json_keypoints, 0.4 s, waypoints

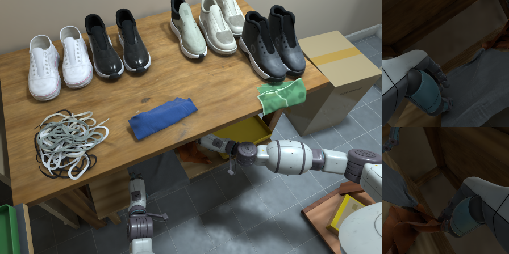R 898 30 453, 74 18 -64, 40 65 65, 0, tips 18 45 154, 31 59 154, 5 62 154. L 821 351 390, 53 -8 -84, -83 12 -54, 23, tips 22 -37 153, 30 -81 154, 6 -81 155. Base. Camera 342 345 1495, 50 -25 -83, -43 -90 1
{"right": {"points": [808.8, 7.6, 530.0, 893.9, 23.2, 446.3, 901.9, 36.2, 459.3], "thumb": [18.1, 45.3, 153.6], "index": [30.5, 58.8, 153.5], "middle": [5.4, 62.3, 154.3]}, "left": {"points": [757.5, 360.2, 491.5, 803.4, 353.2, 378.7, 839.6, 347.9, 402.2], "thumb": [21.7, -37.2, 152.6], "index": [29.6, -81.2, 154.4], "middle": [5.7, -81.0, 155.0]}, "base": [0.0, 0.0, 0.000]}

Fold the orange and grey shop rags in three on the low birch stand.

{"right": {"points": [809.4, 7.9, 529.5, 894.4, 23.3, 445.6, 902.6, 36.5, 458.8], "thumb": [22.7, 65.3, 146.9], "index": [29.2, 49.3, 149.4], "middle": [6.0, 57.9, 152.1]}, "left": {"points": [734.3, 359.8, 490.0, 777.2, 353.6, 375.6, 817.5, 347.5, 401.1], "thumb": [20.6, -32.2, 153.6], "index": [29.6, -81.6, 154.9], "middle": [5.7, -80.9, 155.0]}, "base": [0.7, 0.5, 0.000]}
